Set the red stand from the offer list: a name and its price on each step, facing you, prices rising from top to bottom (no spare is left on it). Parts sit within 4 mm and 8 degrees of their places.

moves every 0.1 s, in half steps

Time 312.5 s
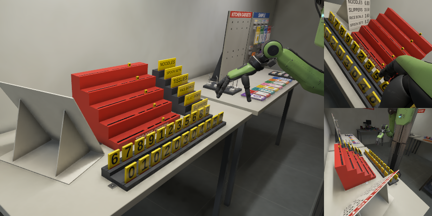C521 R578581497500600499403500525096t515488623i521606624m504606625r487607622e666563476

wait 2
Ri501500500r500489501
Ri502500500m501500500r500458494
Rm502500500r502436467
Rm502500500r503447447
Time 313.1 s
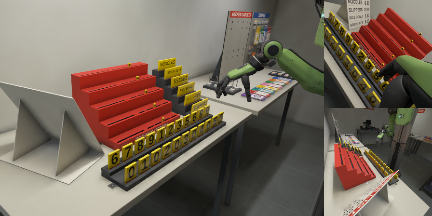C521 R578581497500600499403500525096t515488623i523605624m505606625r488565615e666563476

Ri501500500r502475456
Rr501495477
Rr500499493
Rt500501500i500499500m500499500r500500494
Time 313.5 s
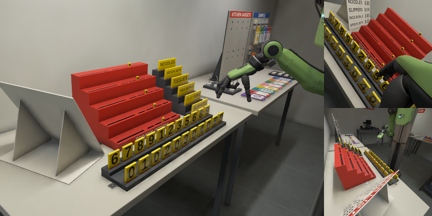C521 R578581497500600499403500525096t515488623i524605624m506606625r490539570e666563476

R496508506500502500500t500509501i500488501m500491500r500501496
R490520516500504500500t500511501i500485501m500488500
R486532535501510502500t500515501i500486500m500488500
R485540558502518504500t500512500i500489500m500488500
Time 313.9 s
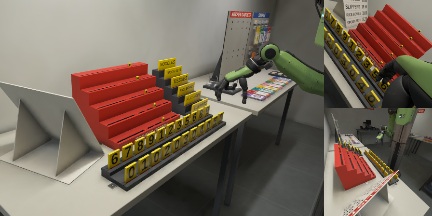C521 R576585500500600500404500529079t515499624i524591625m506595625r490540566e667563481

R492540577502524508500t500513500i500488500m500488500
R501534588501528513500t500514500i500487500m500488500
R510526592500528515500t500513500i500488500m500488500
R513520593499526516500t500511500i500488500m500488500
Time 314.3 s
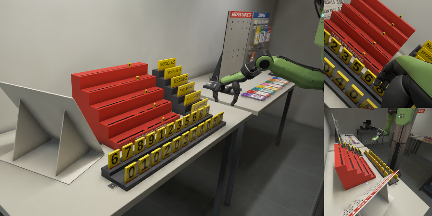C521 R575593517492600501412492547049t515515624i524576625m506581625r490540566e674559501

R513518593498524514500t500509500i500488500m500488500
R513516593496522515500t500509500i500493500m500488500
R512514592492520517500t500509500i500495500m500493500
R511514590492518515500t500503500i500497500m500495500
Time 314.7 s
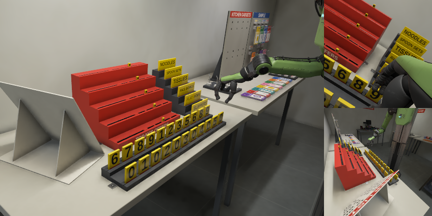C521 R578596536481598500422485561025t515526624i524566625m506567625r490540566e681547523

R509510575492516512500t500504500m500497500
R505508557493512510500t500502499m500498499
R501504535496508506500t500507498i500496499m500496498r500500498
Rt500502500i500499500m500499500r500500499
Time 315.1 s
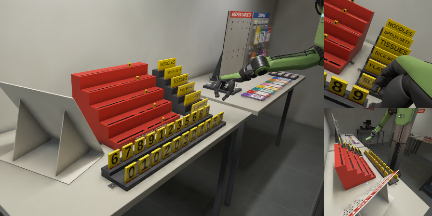C521 R579598548474597497428483567019t515529624i524563625m506564625r490540566e682538535

R499498503t500506499i500497499m500497499r500500499
R498498501500500500500t501509498i499496499m500496499r500500497
Rt500498501i500502501m500501501r500500501
Ri500503501
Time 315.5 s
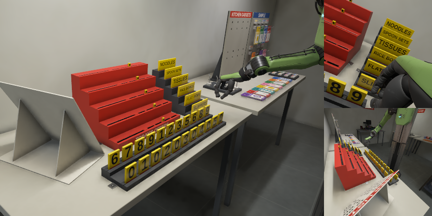C521 R579598549474596497429483568007t516537623i523559625m506560624r490540563e682538535

R499500498 E490500
E465501
E436502
E417503
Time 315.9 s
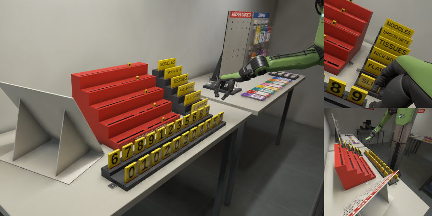C521 R579598549474596497429483568018t515530625i523563626m506563626r490540566e682538535

E420503
E443502
hold
hold
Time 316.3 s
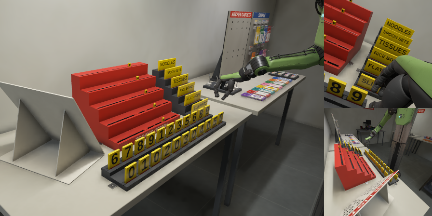C521 R579598549474596497429483568018t515530625i523563626m506563626r490540566e682538535

hold
hold
hold
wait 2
B508500505
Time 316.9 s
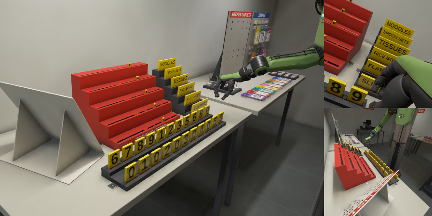C521 R579598549474596497429483568018t515530625i523563626m506563626r490540566e682538535

B520500512
B529500517
B526500516
B514500509
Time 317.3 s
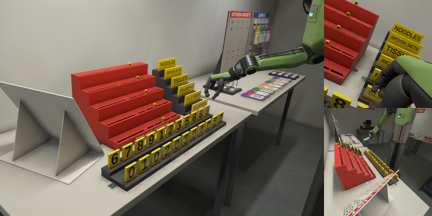C521 R565599549474597496426483566018t515530625i523563626m506563626r490540566e669538538

hold
hold
hold
hold
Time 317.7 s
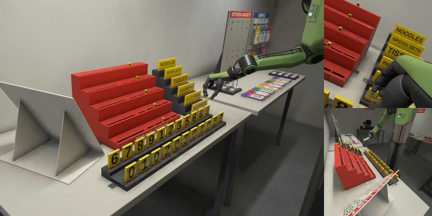C521 R566598548474596496426483565018t515530625i523563626m506563626r490540566e668538538

hold
hold
hold
hold
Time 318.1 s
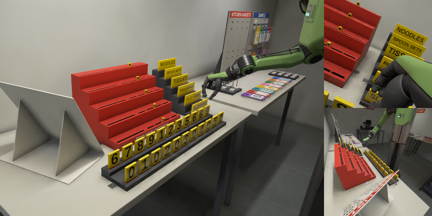C521 R564598549474596496426483565018t515530625i523563626m506563626r490540566e667538538

R500500500
hold
R499510501
R503524503
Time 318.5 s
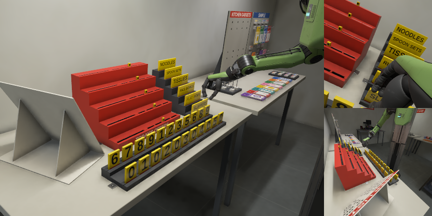C521 R564599549474597496426483565018t515530625i523563626m506563626r490540566e667538538

R503540503499498501500
R503554503
R501556504500498500500t500507500i500495500m500494500
R500548503
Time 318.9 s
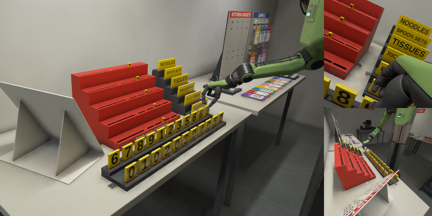C521 R565609550474596495425483564016t515531625i523562626m506563626r490540566e667544532

R500532500i500494500m500494500
Rt500506500i500494500m500494500
Rt500501500i500494500m500494500
Rt500503499i500498499m500498499
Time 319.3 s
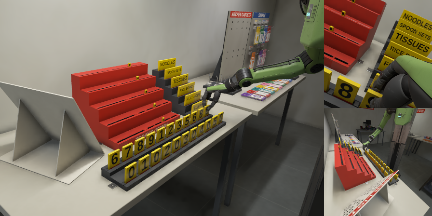C521 R565613550474596495425483564005t515536625i524556626m506556627r490540566e666546529

R500492500t501510496i499497498m500497497r500500499
R500476500t502517494i499496497m500496496r500500497
R490466502501502501500i499494498m500494497
R473464505503504500500i498492497m500493497r500500497
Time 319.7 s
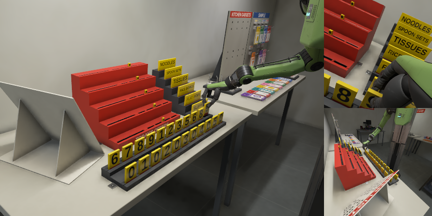C521 R565610550474596495425483564004t515538624i524557625m506556625r490540564e666544531

R448468502506506500500t501514495r500500497
R424470493504506501500
R408472483503504503500m499493497r500500497
R405472477501502501500
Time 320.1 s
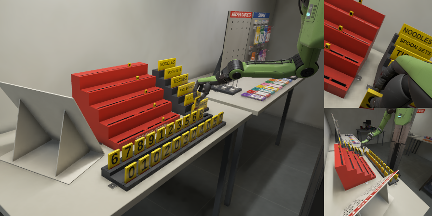C521 R550603549473596499428480567003t515538624i523556625m507556625r490540560e655553526

R403472476r500501497
R405472477499500499500
R404472479
R404472479496498499500r500501498
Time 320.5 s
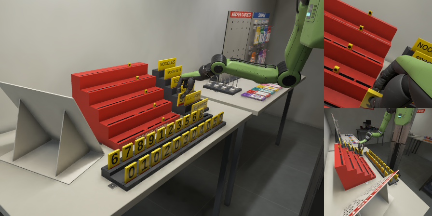C521 R530597544473596499428481567003t515538624i523556625m506556625r490541558e634561517

R405476477496496499500
R411480480496496499500
R423486484497496497500
R442490488497496497500i499493498r500501500
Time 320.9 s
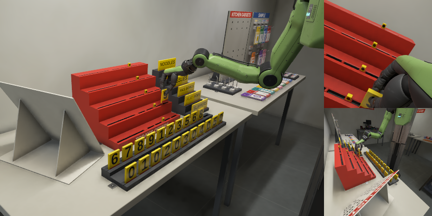C521 R511593540475597495426484565003t515538624i523556625m506556625r490542556e614561512

R463494492
hold
hold
hold
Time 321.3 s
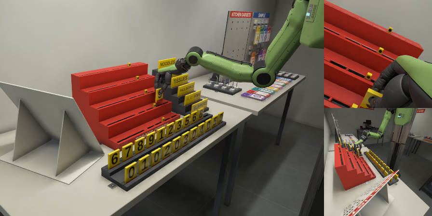C521 R506592539476597494425486565003t515538624i523556626m506556625r490543556e608560511

R500500500500500500500
R500506500501500501500
R501514499501498504500
R504520499501498504500
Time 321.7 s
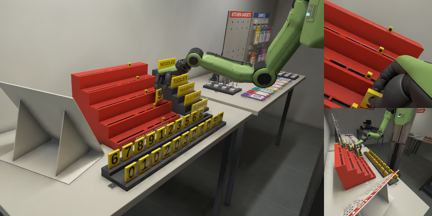C521 R506593539475597494425484564003t515538624i523556626m506556625r490543556e609560511

R503520500
R501518501
R500514500
R500514500
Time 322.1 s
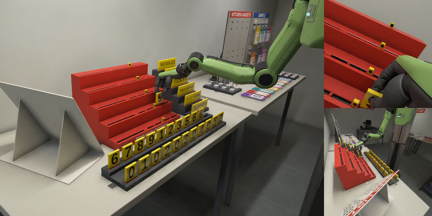C521 R507597539474596494425483564003t515538624i523556626m506556625r490543556e610560510

R500518500499500499500
R500516500
R500508500
hold
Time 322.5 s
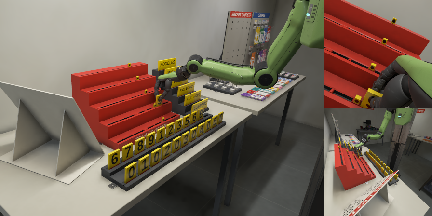C521 R507600539474596493425484564003t515538624i523556626m506556625r490543556e610560510

hold
Rt501507498i499496499m500496499
R500500500t499500500i500499500m500499500
Rt500498500i500502500m500501500
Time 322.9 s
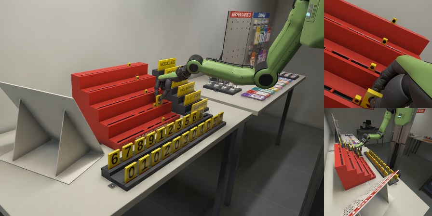C521 R507600539474596493425484564004t515537625i523557626m507557626r490543556e610560510

Rt500497500i500503500m500503500
Rt500497500i500504500m500504500
Rt500494500i500506500m500506500r500499502
Rt500496500r500499505
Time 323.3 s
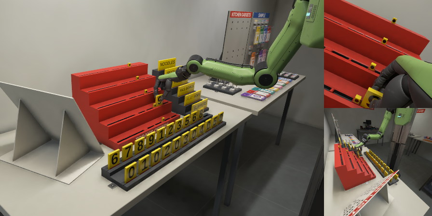C521 R507600539474596493425484564015t515532625i524562626m507562626r490542557e610560510

Rr500499505
Rr500499506
Rr500499505
Rr500499504
